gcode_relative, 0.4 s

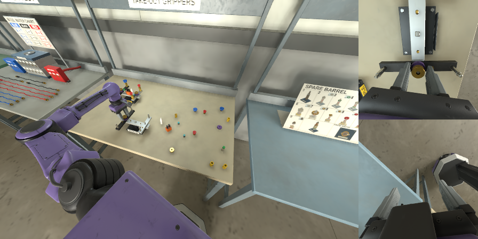R 351 -430 222, 0 0 -100, -97 25 0, 94. L 359 650 87, 0 0 -100, -100 -8 0, 37. Base. Head 34 48. Camera 115 44 668, 55 37 -75, 56 -83 0

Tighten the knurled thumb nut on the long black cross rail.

T2 G91 G1 X0.4 Y0.2 Z-0.1 A0.0 B0.1 C11.8 S37.1
